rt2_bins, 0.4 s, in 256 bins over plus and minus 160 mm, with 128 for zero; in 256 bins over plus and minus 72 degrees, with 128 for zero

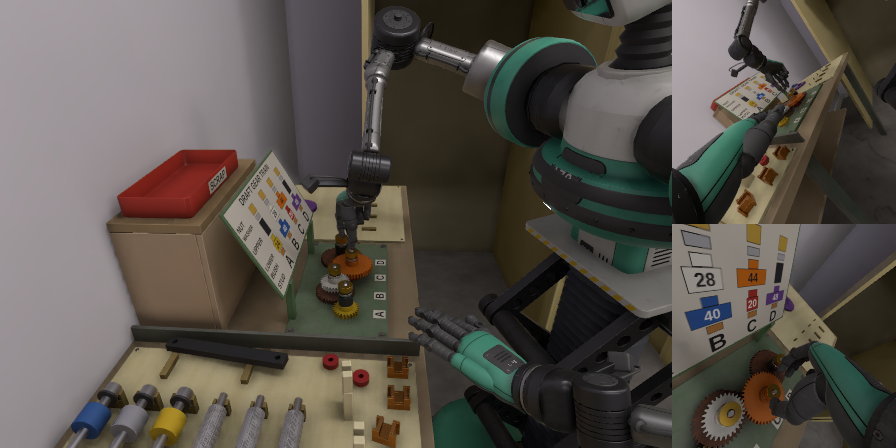R 411 -244 106, 0 -1 -100, 0 -100 1, 39, tips 15 20 124, 24 74 125, 6 74 125, -10 40 66, -22 39 60. L 320 109 52, 16 -44 -88, -32 82 -47, 28, tips 55 -104 74, 26 -140 101, 5 -153 102, -18 -145 97, -40 -122 85. Base. Camera 575 507 547, -16 -87 -47, -98 20 -3

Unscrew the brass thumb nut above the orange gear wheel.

0 128 128 128 128 128 128 152 128 128 128 128 128 128 128 128 128 128 128 128 128 128 128 128 128 128 128 128 128 180 128 128 128 128 128 128 128 128 128 128 128 128 128 128 128 128 128 128
